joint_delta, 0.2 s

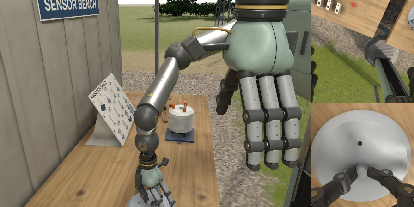R joints 74 2 -115 59 -59 0 18, 541 -8 31, -2 3 -100, -67 74 4, 11, tips 0 -15 144, 23 89 140, 0 13 146, -23 89 139. L joints 157 51 -140 113 -84 36 -134, 448 354 496, 0 -1 -100, 0 -100 1, 126, tips 0 76 145, 23 -74 147, 0 -74 147, -23 -74 147. Torso joints 938. Base. Camera 620 649 660, -14 -92 -38, -99 15 0

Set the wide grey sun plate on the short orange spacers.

R503501502504497500502489t500519491i500496502m500471484r500493504 B500500500
